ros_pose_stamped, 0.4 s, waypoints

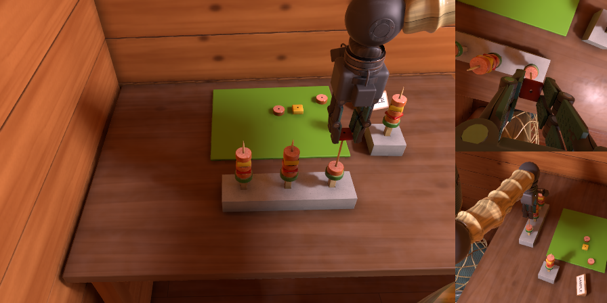R 562 -205 214, 1 0 -100, -36 -93 0, 30. Base. Camera 128 193 725, 66 -23 -72, -36 -93 -4
pose: {position: {x: 0.5617, y: -0.2052, z: 0.2139}, orientation: {x: -0.983, y: 0.184, z: -0.004, w: 0.002}}
gripper: {position: 0.0299}
base: {forward: 0.0000, left: 0.0000, turn_left: 0.000}

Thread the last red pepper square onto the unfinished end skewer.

pose: {position: {x: 0.5610, y: -0.2046, z: 0.1803}, orientation: {x: -0.983, y: 0.184, z: -0.003, w: 0.002}}
gripper: {position: 0.0227}
